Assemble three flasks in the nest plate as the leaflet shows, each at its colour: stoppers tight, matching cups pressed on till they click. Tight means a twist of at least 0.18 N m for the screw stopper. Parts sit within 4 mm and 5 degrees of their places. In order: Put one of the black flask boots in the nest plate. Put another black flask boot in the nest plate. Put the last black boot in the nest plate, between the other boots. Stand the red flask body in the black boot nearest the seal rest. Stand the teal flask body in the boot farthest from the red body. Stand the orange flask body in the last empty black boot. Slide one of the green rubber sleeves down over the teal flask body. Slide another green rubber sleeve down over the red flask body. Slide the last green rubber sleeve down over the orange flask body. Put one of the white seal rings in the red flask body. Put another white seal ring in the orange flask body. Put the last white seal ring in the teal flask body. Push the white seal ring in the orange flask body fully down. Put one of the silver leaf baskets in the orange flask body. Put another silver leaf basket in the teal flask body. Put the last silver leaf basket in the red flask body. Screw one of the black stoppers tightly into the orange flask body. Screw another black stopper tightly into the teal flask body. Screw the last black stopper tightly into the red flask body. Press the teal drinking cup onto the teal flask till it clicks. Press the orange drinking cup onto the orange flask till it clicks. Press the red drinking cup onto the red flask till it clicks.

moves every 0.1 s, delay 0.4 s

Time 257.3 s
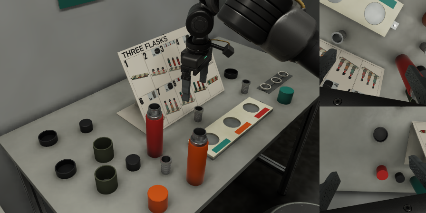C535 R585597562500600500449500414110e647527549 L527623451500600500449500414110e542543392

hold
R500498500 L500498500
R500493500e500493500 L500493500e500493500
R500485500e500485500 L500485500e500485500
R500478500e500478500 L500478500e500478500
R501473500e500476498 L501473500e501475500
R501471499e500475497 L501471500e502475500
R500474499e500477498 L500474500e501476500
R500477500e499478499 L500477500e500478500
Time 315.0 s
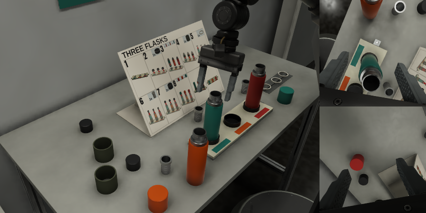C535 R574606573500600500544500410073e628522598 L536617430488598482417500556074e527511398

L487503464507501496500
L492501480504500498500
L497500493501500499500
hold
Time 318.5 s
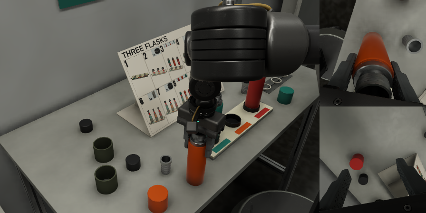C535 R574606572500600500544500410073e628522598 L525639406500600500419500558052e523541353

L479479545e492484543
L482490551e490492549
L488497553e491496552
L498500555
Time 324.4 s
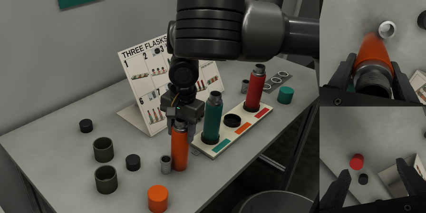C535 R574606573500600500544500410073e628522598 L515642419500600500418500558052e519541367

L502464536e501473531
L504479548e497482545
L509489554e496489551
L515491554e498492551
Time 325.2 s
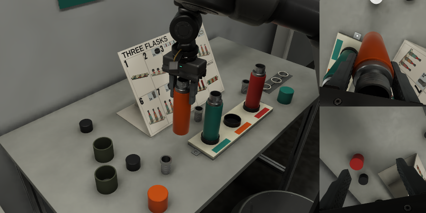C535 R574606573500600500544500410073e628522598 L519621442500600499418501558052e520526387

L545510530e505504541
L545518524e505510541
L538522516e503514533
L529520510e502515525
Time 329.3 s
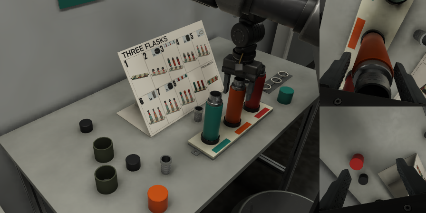C535 R574606573500600500544500410073e628522598 L565639467500600500418500558068e525540432

L469460489502511507500e503462468
L452476483502516511500e498475462
L442488480502519513500e494488460
L440494479502520514500e492496460
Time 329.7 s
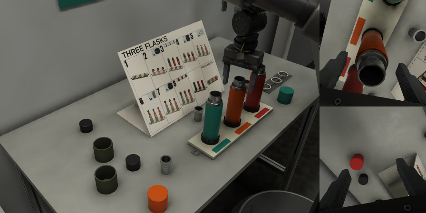C535 R574606573500600500544500410073e628522598 L563625467499600501419499559078e527526425

L440498479501520515500e491501461
L441502479500519515500e490508462
L442510480499518515500e489516465
L443517480498518515500
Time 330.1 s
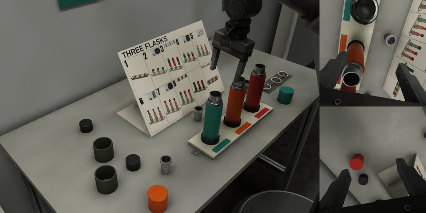C535 R574606573500600500544500410073e628522598 L541615459483598506439484577078e525519410

L444524481498517515500
L445525481497517516500
L446526481497516516500
L447526482496516516500e494533465
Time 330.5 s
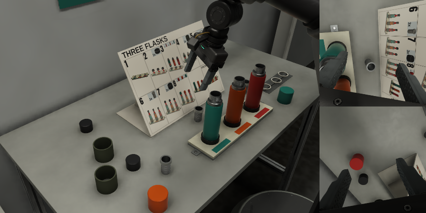C535 R574606573499600500544500410073e628522598 L521618452468594511461476589078e520525395

L447527481496515516500e497533464
L447526481495515516500
L447526481494514516500
L447525481494514517500
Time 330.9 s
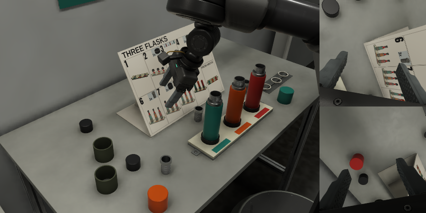C535 R574606573500600500544500410073e628522598 L499627445453587517488475596078e517538381

L447526481494514517500e505540466
L448525481493513517500e506538473
L454521483493511515500e506535479
L464516487495508513500e505528488
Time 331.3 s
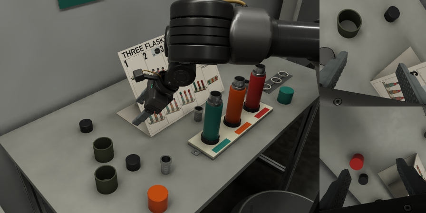C535 R574606573499600500544500410073e628522598 L478638438440577521513483598078e517551368

L479509492497505508500e503516494
Le502509497
L499500501
hold
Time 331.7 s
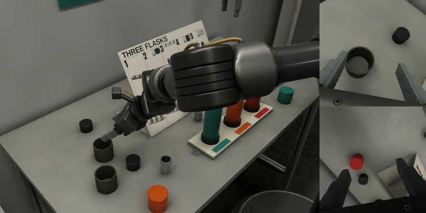C535 R574605572500600500544500410073e628522598 L458647431429566525531498595078e519564360

hold
hold
L501512501501500500500
L502523502
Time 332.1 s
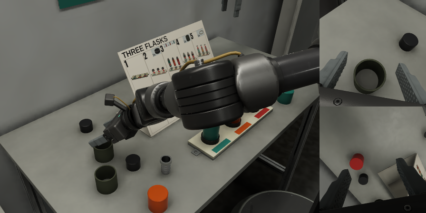C535 R574606573500600500544500410073e628522598 L455648429426562526534501594078e520567359

L502533501
L500533501e502528506
L500530500
L500522500
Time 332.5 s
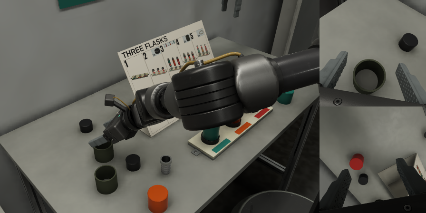C535 R574606573500600500544500410073e628522598 L455653430427562527534500594078e520570360

L500510500
hold
hold
L501500500501500500460
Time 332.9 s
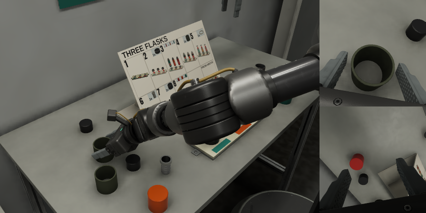C535 R574606573500600500544500410073e628522598 L455664430426562527534500594078e520579362

L500500500501499500460
L500501500500500500460
L500500500500500500460
L501500500500500500472
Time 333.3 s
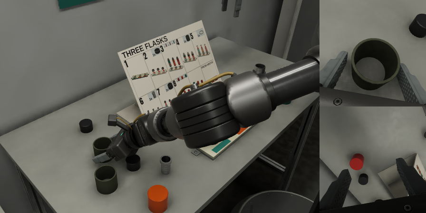C535 R574606573500600500544500410073e628522598 L455665430426562527534500594078e520579363

hold
hold
hold
hold
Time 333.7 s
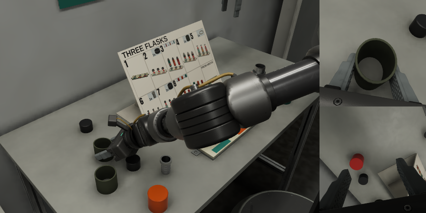C535 R574606573500600500544500410073e628522598 L455665430426562527534499594036e520580363

hold
L509487502497504498500
L519473505495509495500
L531462509493516493500
L543463511491522491500
L549464513491526490500
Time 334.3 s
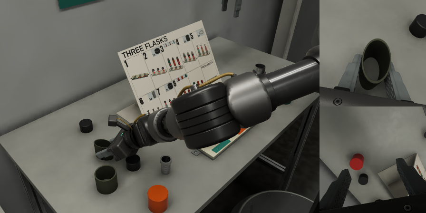C535 R574606573500600500544500410073e628522598 L457665430427563527535500594035e520578362

L551465514492528490500e504460488
L552465514494529491500e504462490
L553464513495530492500
L553464513498530493500
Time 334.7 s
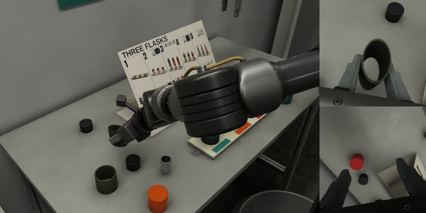C535 R574606573500600500544500410073e628522598 L474649435447575539563505577035e521564355

L553464514500530494500
L553463514502530495500
L552463514504530496500
L553462514507531496500
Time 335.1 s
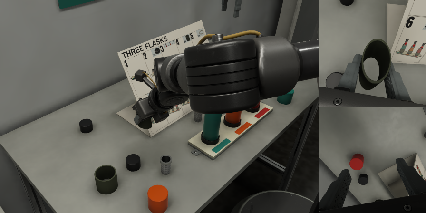C535 R574606573500600500544500410073e628522598 L493637440469581550586502550035e523551350

L554464514509531497500e508488489
L557468514513532498500e507495489
L559475514515531499500
L553484513515527499500
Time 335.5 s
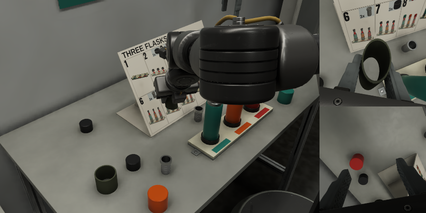C535 R574606573500600500544500410073e628522598 L516621446500579562600495506035e527544345

L544490511514522500500
L526495506510514500500
L511498502
hold
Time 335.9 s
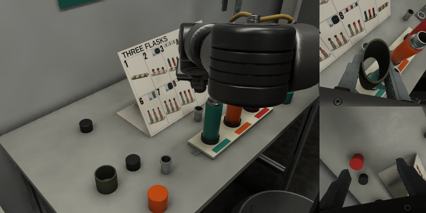C535 R574605572500600500544500410073e628522598 L538612451527566570594496467035e528545343

hold
hold
L500502495
L501504490500500501500
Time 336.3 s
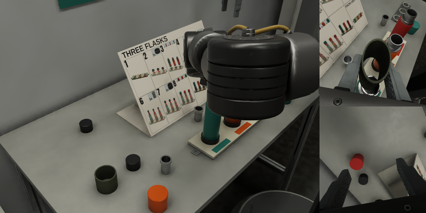C535 R574606572500600500544500410073e628522598 L543611452533562571591499459035e528547342

L501506488
L501506490
L500507493
L500507497500500500511
L500506499
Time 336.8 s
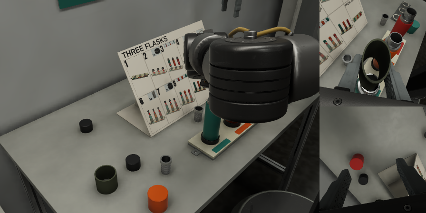C535 R574606573500600500544500410073e628522598 L543613449532562571591500459035e530548339

L500504500
L500506499
L500509499500500500504
L500512500e497502503
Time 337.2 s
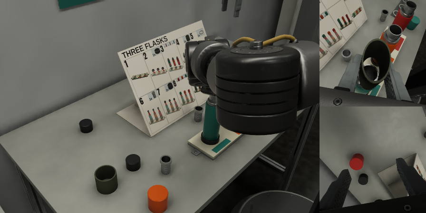C535 R574606573500600500544500410073e628522598 L543615447532562571591500459046e530550338

L500512501
L500513500
L500516499
L500521498
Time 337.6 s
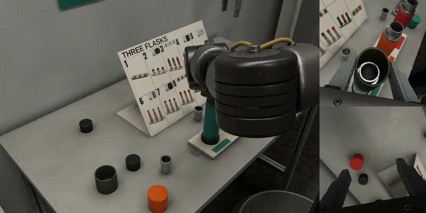C535 R574606572500600500544500410073e628522598 L543618447533562571591500459051e530552339

L499526499498499500497
L499527500
L500530500
L501534499499500501509
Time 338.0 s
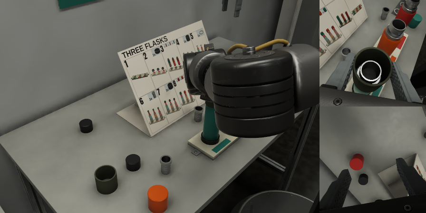C535 R575605573499600500544500410073e628522598 L543621447533561572591500459056e529554339

L501536499
L500537499499500500509e495519510
L500538500e495518510
L500536500500500500500
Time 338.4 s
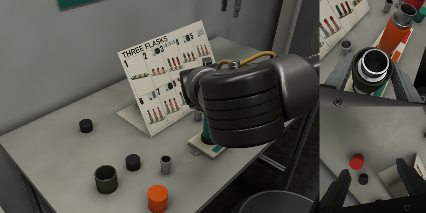C535 R574606573500600500544500410073e628522598 L543633447532562572591500459058e528561342

L501533500
L500525499
L500518499499500500509
L500514499
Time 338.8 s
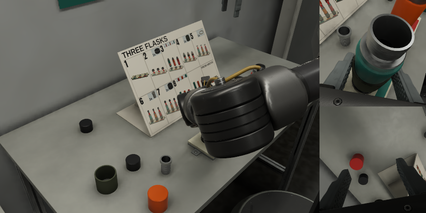C535 R574606573500600500544500410073e628522598 L543649447533562571591500459059e526569346

hold
hold
hold
hold
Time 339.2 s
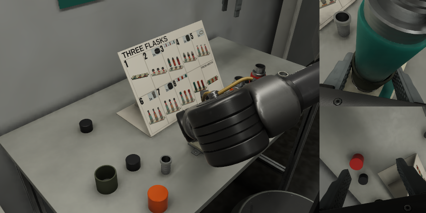C535 R574605572499600500544500410073e628522598 L543656447533562571591500459059e526574348

L500500500500500500515
hold
hold
hold
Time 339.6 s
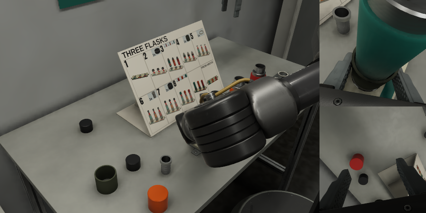C535 R574606573500600500544500410073e628522598 L543657447532562571591500459059e525574348

hold
hold
R492500496498489502505 L500485500
R483500493496477503500 L500468500
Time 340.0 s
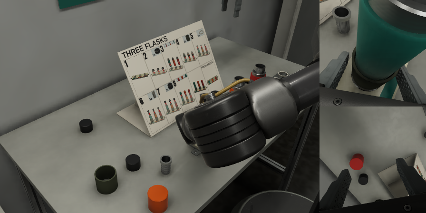C535 R574606573500600500544500410073e628522598 L543657447533562571591500459074e526574348

R475500489494466506500 L500453500
R472499487494461508500 L500447500
R470500486494459509500e490501498 L500444500500500500500
R469499487495459510500e488500496 L498445497499500500500
R469499487496458512500e489502497 L492450487496500502500
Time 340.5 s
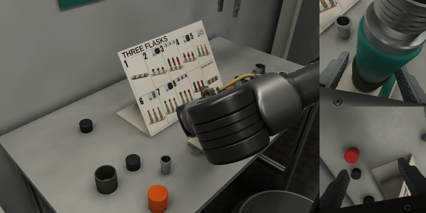C535 R567606569495600493571499430078e626523598 L543644447532562571591500459074e526568344

R469499487496458514500e490504498 L485458475492500503500
R469499486497458515500 L479468463488500505500
R470500487498460516500 L475479455486500506500
R470499487499460517500 L472486450485501507500
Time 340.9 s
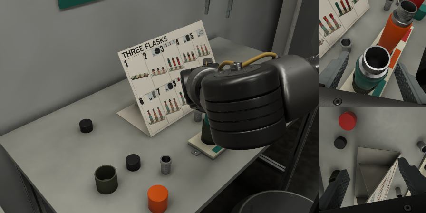C535 R555605564488598482598508480078e621524597 L541623443531565569591500459074e530555339

R470499487499461518500 L471487449484501507500
R474498488500467517500 L471487449483500507500
R480499492500475513500e493501497 L471486450483500507500e511477496
R489499495500486508500 L471486449483500507500e509477499
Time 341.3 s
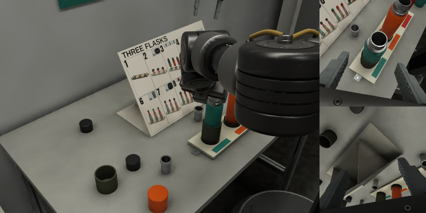C535 R544605560482594472592526527078e616526596 L532615428525578558591501459074e537543331

L472486450484501507500e507478501
L476488456486501506500
R500500501500500500500 L480491466488500505500
L488495480
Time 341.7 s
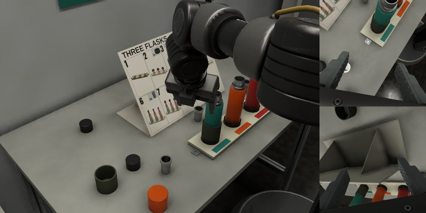C535 R535605556477590464570542558078e612526594 L519608405516592537591501459074e542535328

hold
L499501498
hold
hold
